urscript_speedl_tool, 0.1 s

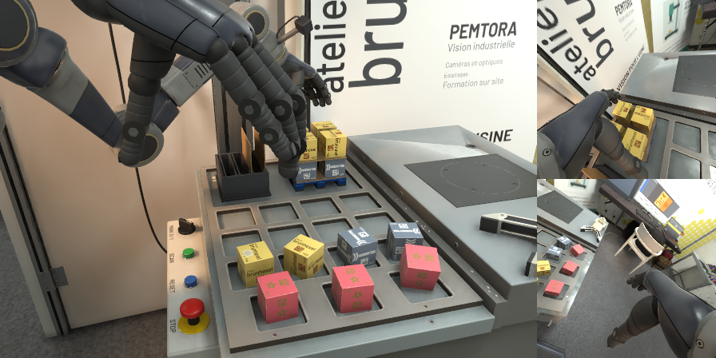R -48 117 287, 0 100 0, 100 0 -4, 96, tips 15 -12 123, 21 106 124, 4 106 125, -13 107 122, -28 104 102. L 86 273 872, 26 95 -19, -57 -1 -82, 96, tips 15 26 116, 21 -120 116, 4 -120 117, -13 -121 113, -28 -115 95. Base. Camera 1157, -1 44 90, 100 2 0

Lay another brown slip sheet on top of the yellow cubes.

speedl(in_tool([0.000, 0.000, 0.000, 0.00, 0.00, 0.00]), a=5) # right
rq_move(0) # right
set_thumb([0.000, 0.000, 0.000]) # right
set_index([0.000, 0.000, 0.000]) # right
set_middle([0.000, 0.000, 0.000]) # right
set_ring([0.000, 0.000, 0.000]) # right
set_little([0.000, 0.000, 0.000]) # right
speedl(in_tool([-0.072, 0.045, -0.024, 0.44, 0.56, -0.89]), a=5) # left
rq_move(0) # left
set_thumb([0.014, -0.014, 0.009]) # left
set_index([0.000, 0.000, 0.000]) # left
set_middle([0.000, 0.000, 0.000]) # left
set_ring([0.000, 0.000, 0.000]) # left
set_little([0.000, 0.000, 0.000]) # left
set_base([0.000, 0.000, 0.00])
